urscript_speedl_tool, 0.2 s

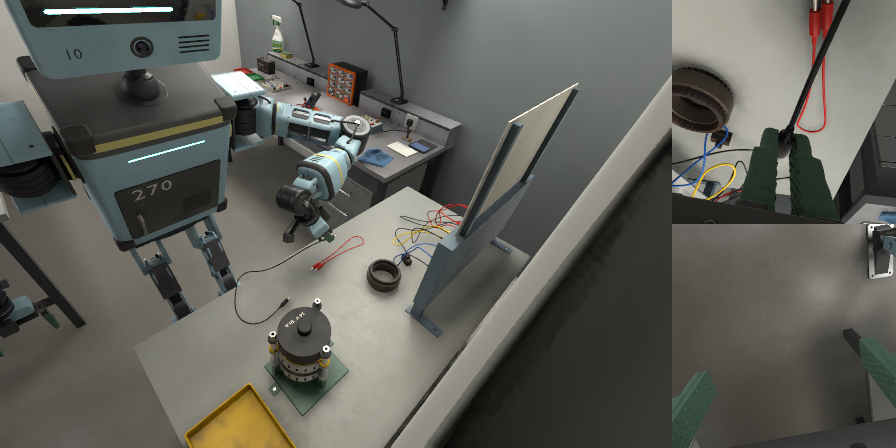R -759 846 419, 1 100 2, 72 -2 70, 110. L 33 660 689, 47 84 26, -50 1 86, 11. Base. Camera 1563, 6 66 75, 100 -9 0

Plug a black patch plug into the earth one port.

speedl(in_tool([0.000, 0.000, 0.000, 0.00, 0.00, 0.00]), a=5) # right
rq_move(0) # right
speedl(in_tool([0.000, 0.000, 0.000, 0.00, 0.00, 0.00]), a=5) # left
rq_move(254) # left
set_base([0.018, 0.169, 0.00])
